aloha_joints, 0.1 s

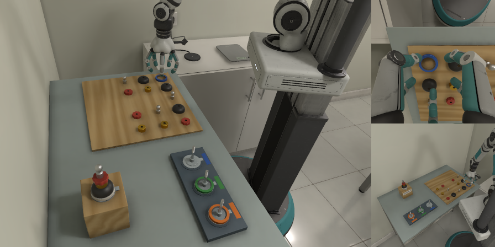R joints 12 34 116 1 30 -72, 518 -99 74, 0 0 -100, 52 85 0, 82, tips 0 -49 147, 47 -15 146, 29 40 146, -29 40 146, -47 -15 146. Torso joints 777. Base. Camera 410 991 668, -2 -77 -64, -100 -5 8
[0.217, 0.592, 2.018, 0.010, 0.530, -1.250, 0.52, 0.000, -0.049, 0.147, 0.047, -0.015, 0.146, 0.029, 0.040, 0.146, -0.029, 0.040, 0.146, -0.047, -0.015, 0.146, 0.777, 0.000, 0.000, 0.000]

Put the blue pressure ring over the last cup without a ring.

[0.237, 0.637, 1.994, -0.001, 0.507, -1.260, 0.52, 0.000, -0.049, 0.147, 0.047, -0.015, 0.146, 0.028, 0.040, 0.146, -0.029, 0.040, 0.146, -0.047, -0.015, 0.146, 0.777, 0.000, 0.000, 0.000]
